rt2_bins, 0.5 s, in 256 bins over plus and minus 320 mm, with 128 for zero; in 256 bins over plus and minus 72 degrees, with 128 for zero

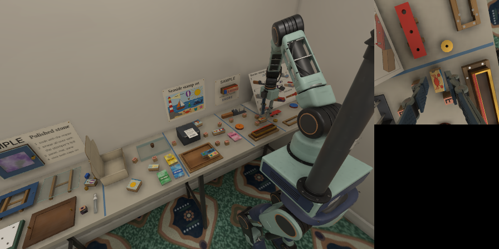R 468 -255 866, -1 0 -100, -100 5 1, 38. Base. Camera -219 574 1519, 76 -29 -58, -42 -90 -11

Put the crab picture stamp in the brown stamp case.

0 128 128 125 128 128 128 185 128 128 128
